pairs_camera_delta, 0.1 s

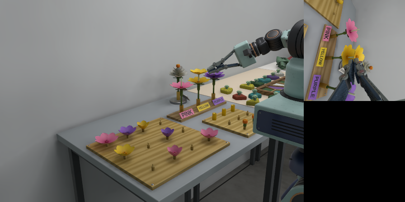R 267 -140 1295, -85 39 36, -49 -84 -23, 2. Base. Camera 475, -4 -95 -32

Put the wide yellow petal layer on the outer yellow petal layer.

position x=+0 y=+3 z=+1 grip=-2 | base forward=+0 left=+0 turn_left=+0.0
